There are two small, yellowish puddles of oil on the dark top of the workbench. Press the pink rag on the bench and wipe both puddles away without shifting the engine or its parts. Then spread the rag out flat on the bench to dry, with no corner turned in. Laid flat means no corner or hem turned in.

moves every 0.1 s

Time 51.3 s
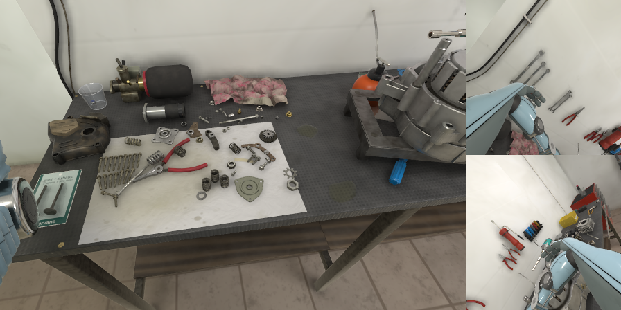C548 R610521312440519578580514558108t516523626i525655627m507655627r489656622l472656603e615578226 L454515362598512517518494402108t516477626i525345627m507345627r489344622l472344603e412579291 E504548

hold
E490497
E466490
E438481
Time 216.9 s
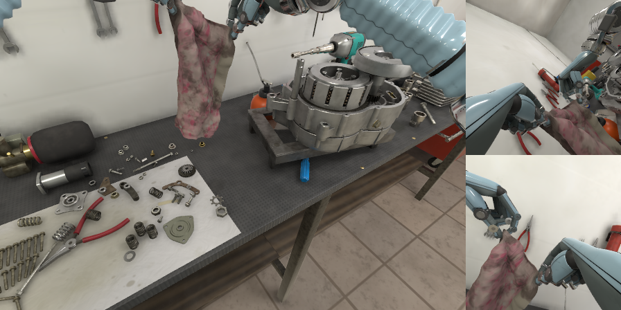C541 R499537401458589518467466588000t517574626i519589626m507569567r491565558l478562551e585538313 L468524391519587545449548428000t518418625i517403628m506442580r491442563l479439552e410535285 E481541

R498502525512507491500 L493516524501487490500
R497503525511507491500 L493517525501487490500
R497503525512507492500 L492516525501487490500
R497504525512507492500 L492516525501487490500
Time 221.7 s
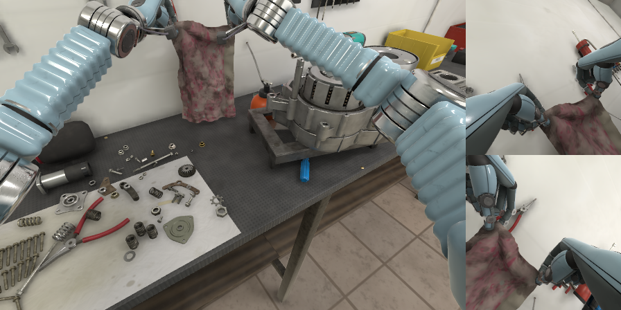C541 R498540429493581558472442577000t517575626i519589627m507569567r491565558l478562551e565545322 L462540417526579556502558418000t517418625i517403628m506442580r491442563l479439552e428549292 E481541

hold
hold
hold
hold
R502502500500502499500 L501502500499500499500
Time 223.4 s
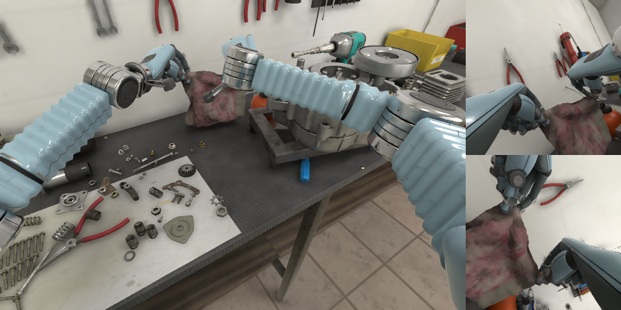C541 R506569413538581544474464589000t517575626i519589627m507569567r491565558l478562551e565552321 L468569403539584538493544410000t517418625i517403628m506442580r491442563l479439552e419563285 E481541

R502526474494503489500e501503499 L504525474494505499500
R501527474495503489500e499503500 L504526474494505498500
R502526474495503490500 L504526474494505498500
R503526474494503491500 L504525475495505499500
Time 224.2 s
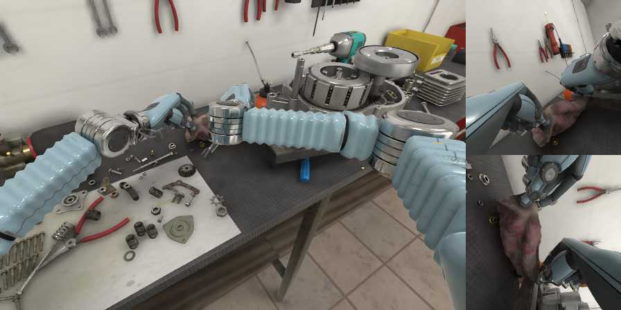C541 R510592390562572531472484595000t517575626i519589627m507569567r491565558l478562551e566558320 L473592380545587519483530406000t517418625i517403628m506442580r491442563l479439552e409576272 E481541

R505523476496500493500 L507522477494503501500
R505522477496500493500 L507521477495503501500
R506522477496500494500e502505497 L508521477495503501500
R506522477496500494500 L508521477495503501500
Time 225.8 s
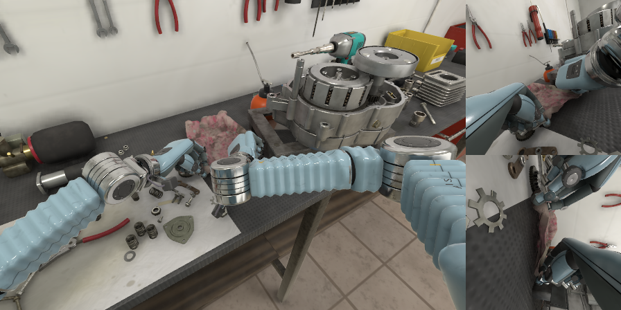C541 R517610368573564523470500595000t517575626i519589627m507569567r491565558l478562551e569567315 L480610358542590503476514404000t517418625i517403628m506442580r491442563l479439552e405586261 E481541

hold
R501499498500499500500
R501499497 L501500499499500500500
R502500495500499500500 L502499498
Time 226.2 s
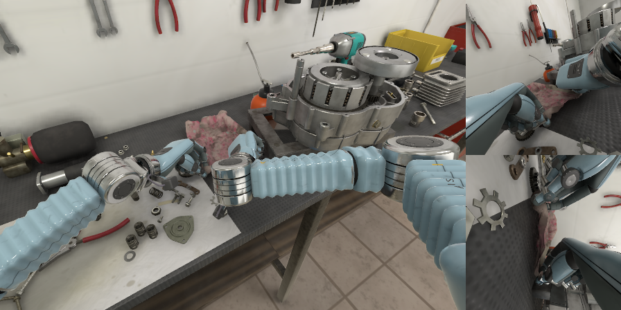C541 R517610367573565524469500595000t517575626i519589627m507569567r491565558l478562551e570567315 L480610357542591502476513404000t517418625i517403628m506442580r491442563l479439552e405586261 E481541

R503500493500499501500 L502499497
R503499491500498501500 L502499497499500500500
R504499491500498501500 L502500497
R504500490500498501500 L502499496499500501500
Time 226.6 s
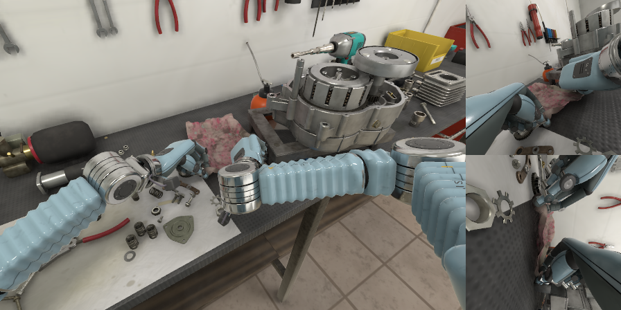C541 R518610363571566526466499594000t516575626i519589627m507569567r491565558l478562551e573567314 L481610356542591501476512404000t517418625i517403628m506442580r491442563l479439552e405586261 E481541

R503500490500498501500 L502500496
R503499491500498501500 L502499497499500500500
R503499493e506496499 L502499497
R502500495500499500500 L502499498
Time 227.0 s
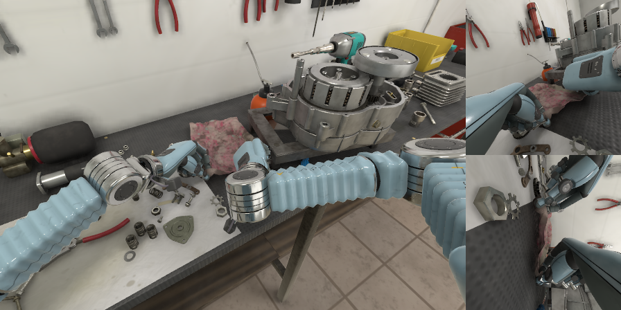C541 R520610360569567528464498593000t516575626i519589627m507569567r491565558l478562551e576566313 L482609355542591500476511404000t517418625i517403628m506442580r491442563l479439552e405586261 E481541

R501500497
L500500499
R500499499
hold
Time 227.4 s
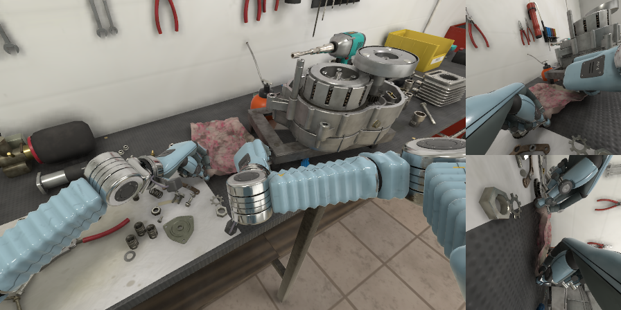C541 R520610359569566528463499593000t516575626i519589627m507569567r491565558l478562551e577566313 L482609355542591500476511404000t517418625i517403628m506442580r491442563l479439552e405586261 E481541

hold
hold
R500500499500500501500 Lt500497499i500498499m501493503r500495508l501501506
Rt501511496i502491496m500500502r499500502l501500502 Lt499515503i499486499m501492501
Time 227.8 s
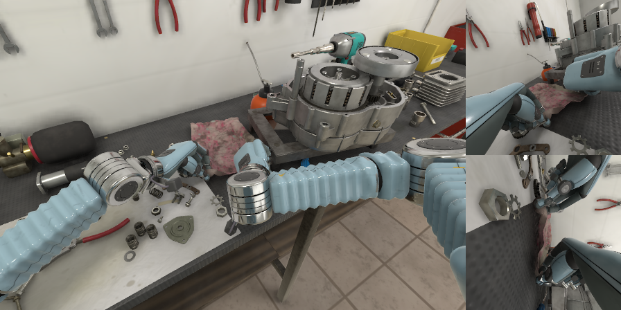C541 R520610359569567528463498593000t516575626i519589627m507569567r491565558l478562551e577566312 L482609355542591500476511404000t518417625i517401628m506440581r491440567l479439555e405586261 E481541

Rt500502500i499508500m500500506r500499509l501499504 Lt498517504i498484499m501493502l501502506
Rt499495502i497518500m500500508r500500508l502499510 Lt497520504i498486499m501495500l501501504
Ri495519500m500500512r500499506l501499506 Lt497508502i499498500r500499501l500500502
Rt499495502r500500503 Lt498498499i500502500m501496499l500499503
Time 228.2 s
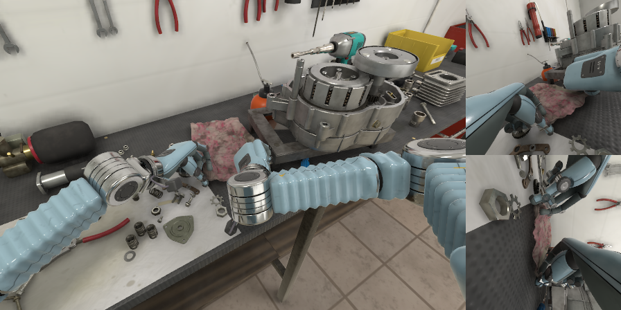C541 R520610359568567528463498593001t516571628i516607627m507569576r491564566l479561559e577566312 L482609355542591500476511404005t517433629i515388627m506435582r491438572l479440560e405586261 E481541

Ri499505501m500499505r500500503l500500502 Lt499493498i501506500r500499499l500499501
Ri500500501m500499504 Lt499490497i502513499m501499497r500501496l501499498
Rr500500503l501500502 Lt499488496m501501496l501500496
Ri500499500l501500502 Lt499492497i501508499r500500496
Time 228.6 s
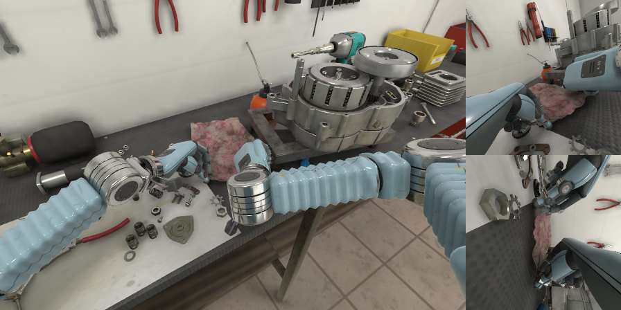C541 R520610359569567528463498593005t517568629i516609628m506570579r491564570l479561561e577566312 L482609355542591500476511404000t518423626i517399626m507432581r491438568l479439559e405586261 E481541

Rm501499502r500500502 Lt498504501i499494501m500499501r500499502l500500502
Rr500500502 Lt498509502i499492501m500499501r500500503l501501503
Rl501500501 Lt497510503r499500503l501501503
Lr499499502l501500502
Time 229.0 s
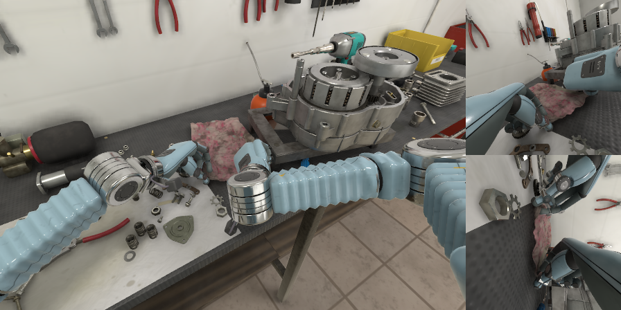C541 R520610359568567528463498593005t517568629i516609628m507571579r491563572l480561563e577566312 L482609355542591500476511404001t518429628i517392627m507432582r491438571l480440561e405586261 E481541

Lt498502501
hold
hold
hold
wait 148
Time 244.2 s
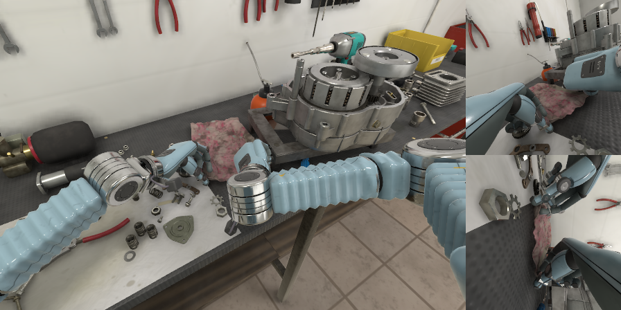C541 R520610359568567528463498593005t517568629i516609628m507571579r491563572l480561563e577566312 L482609355542591500476511404003t517430629i516392627m507431582r490437572l480440562e405586261 E481541

R501500499499500500500 L500500499497499501500
R501501498498500499500 L500500498495498501500
R501501497496500499500 L501501498492497501500
R501501495494500499500 L501501496489496502500
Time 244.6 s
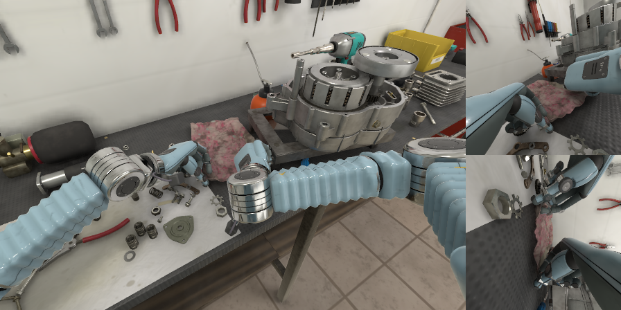C541 R520610358569567526463502593005t517568629i516609628m507571579r491563572l480561563e577565313 L482610354541591494479503402003t517430629i516392627m507431582r490437572l480440562e406585263 E481541

R502501494494500498500 L501501494488495503500
R503501492494500498500 L501501492488495503500e502490512
R504500490494500498500 L501500491489495502500e501490510
R504499489495500498500 L500499489491495501500
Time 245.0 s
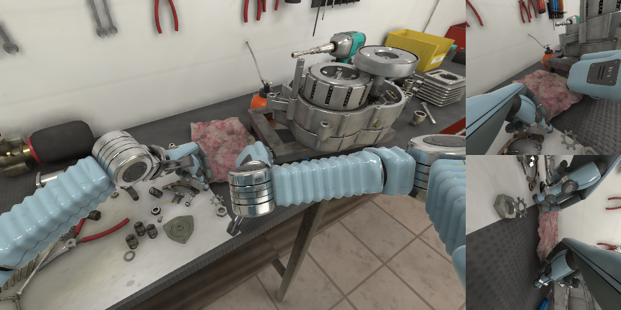C541 R521610355571568521463510592005t517568629i516609628m507571579r491563572l480561563e578564313 L482610351539591482486487402003t517430629i516392627m507431582r490437572l480440562e407580268 E481541

R503498488496500499500 L500497487493496501500
R502496488 L500495486496497501500
R500491488502501501500 L500488487500499500500
R497486489505502502500 L499481487503500500500
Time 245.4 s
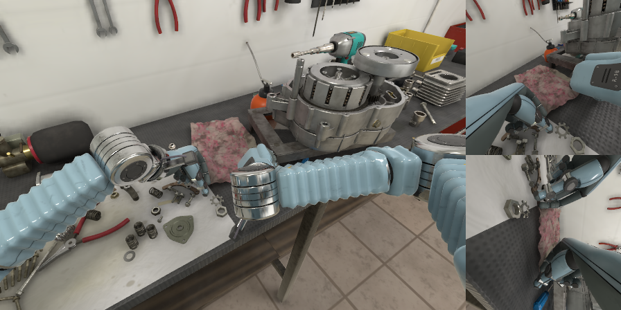C541 R522608349571568518463514592005t517568629i516609628m507571579r491563572l480561563e578564312 L482607344539589478492479403003t517430629i516392627m507431582r490437572l480440562e406580268 E481541

R492481493506503504500e491495507 L494474488506502499500
R489478498507503506500e488481513 L488469489509504498500
R488477503508502506500e488477513 L481467489512506498500
R487478508508502507500e490482509 L475466488514506497500
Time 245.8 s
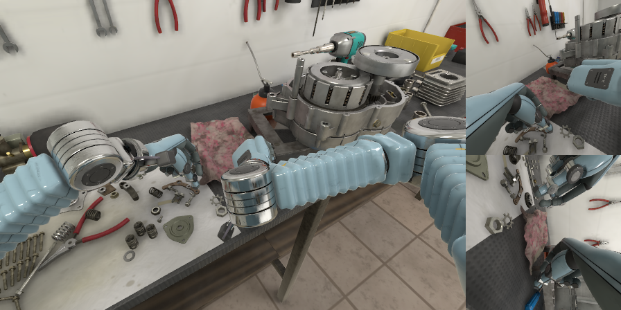C541 R518599348566571524466500594005t517568629i516609628m507571579r491563572l480561563e574558316 L477594339540591488486493401003t517430629i516392627m507431582r490437572l480440562e398577262 E481541

R486479511506502507500e492488507 L471466488514506496500
R486480513506501507500m500499501 L469468488514507496500
R487482513506501507500 L471470490514507496500
R489485511505501507500 L474473491512506497500
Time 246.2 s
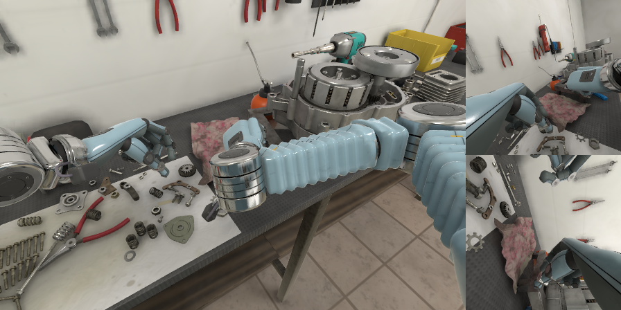C541 R511591354559576529469488594005t517568629i516609628m507571579r491563572l480561563e571554319 L464580335544589504477516404003t517430629i516392627m507431582r490437572l480440562e386573246 E481541

R492489508504500505500m500498503 L481481493509504498500
R495493505502500503500 L488488496506502498500
R498496502501500501500 L494494499
Rm501499501
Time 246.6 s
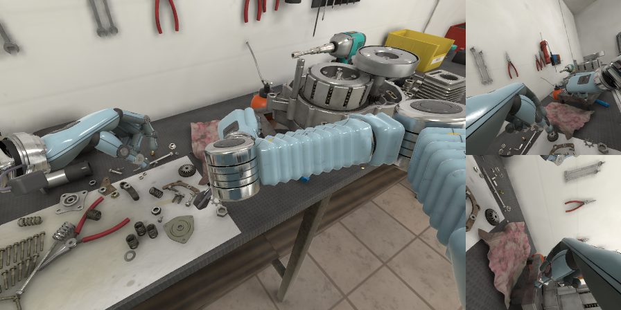C541 R509587357555578531470483594004t517569629i516609628m506570580r491563572l480561563e570554319 L458574334547588511473526407003t517430629i516392627m507431582r490437572l480440562e382570238 E481541

R500500500m501499501 L500500500500501500500
hold
Rm500499501
hold
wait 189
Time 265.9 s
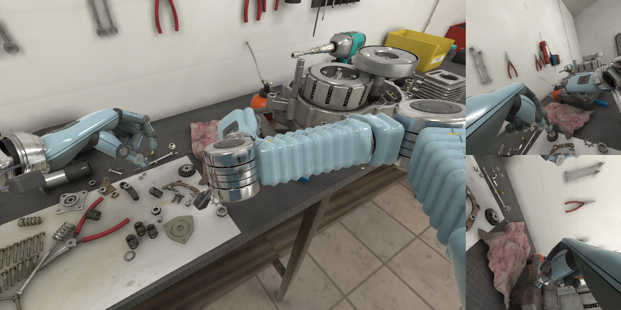C541 R508587357555577532470483594004t517569629i516609628m507570580r491563572l480561563e569554319 L458574334547588511473526407003t517431629i516392627m507431582r490437572l480440562e382570238 E481541

R497500502500501502500 L498499499500499500500
R494500506501502504500t499500498i500503500 L495498497501498500500
R489500511502504507500 L491497495501498500500
R484499514502506510500t499501498 L488496494501497501500
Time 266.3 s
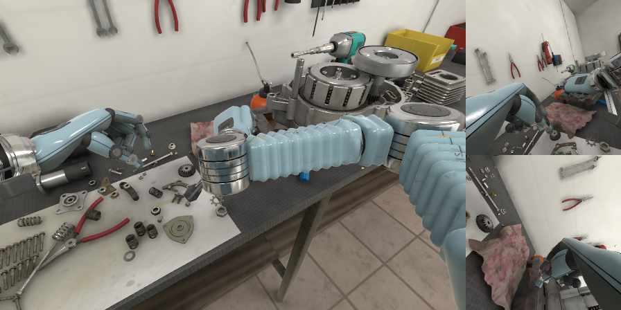C541 R504588361550581530476479595008t517567628i516612628m507571581r491563572l480561563e567555320 L455573332546588513475527407003t517431629i516392627m507431582r490437572l480440562e381570236 E481541

R481499518502507512500t499499499 L485496493502496501500
R479499520502508513500t499499499 L483495491503495501500
R477500521503508514500e477507504 L483495491502495501500
R477500521504508514500 L482494491502496501500
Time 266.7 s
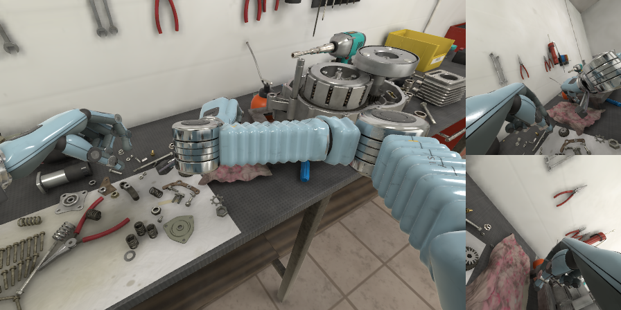C541 R494588370536589528493473596010t517565627i516612628m507570581r491563572l480561563e558559322 L447570329544588520482530406003t517431629i516392627m507431582r490437572l480440562e379568228 E481541

R478500521503508514500 L482494491502496500500
R478499521503508514500 L483495491502495500500
R478500521504508514500t499501500 L482495492503495501500
R478502520505508514500 L482495492503495501500
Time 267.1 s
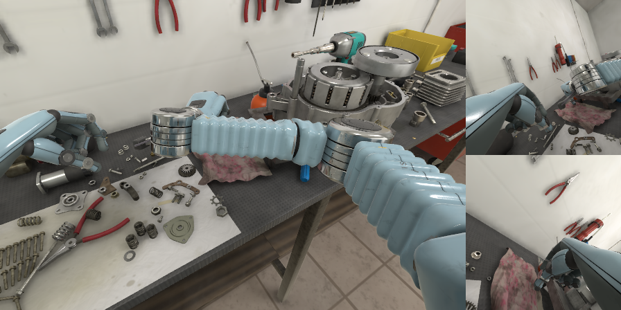C541 R484589379520594528512469594009t517565627i516612628m507570581r491563572l480561563e547563322 L439568325541587526488534407003t517431629i516392627m507431582r490437572l480440562e377565219 E481541

R480504517507507513500 L481496493502495501500
R482507515508507512500e479508497 L480498494502495501500
R483509514509508511500e478508496 L479498495503495501500
R483510514510507511500 L478498495503494501500
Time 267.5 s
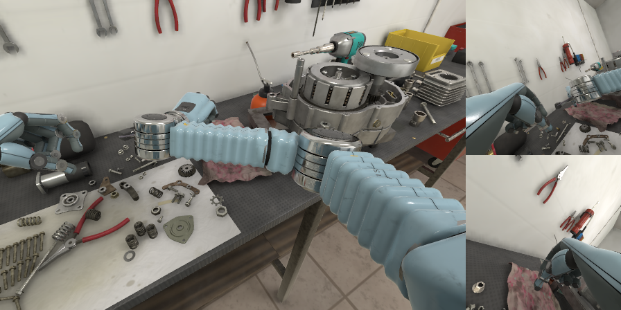C541 R475592387508593537530462588009t517565627i516612628m507570581r491563572l480561563e536567321 L430567323538586533496537407003t517431629i516392627m507431582r490437572l480440562e377563210 E481541

R483511513511507511500 L478499495502494501500
R484512513511508511500 L479499495502495501500
R485512513510507511500 L478499496503495501500
R486512513509506510500 L478499496503494501500
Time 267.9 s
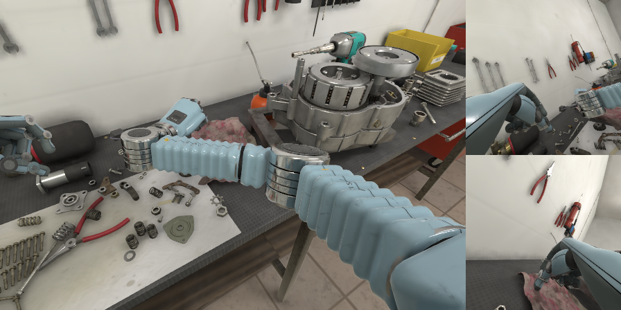C541 R468597393498587550546456577009t517565627i516612628m507570581r491563572l480561563e525572317 L419566322534586539503541409003t517431629i516392627m507431582r490437572l480440562e378563202 E481541

R491513512507505508500 L480499496503494501500
R495514512506503505500 L481500497503495501500
R500514511504502503500 L483500498503496501500
R503513509 L486500499503497500500
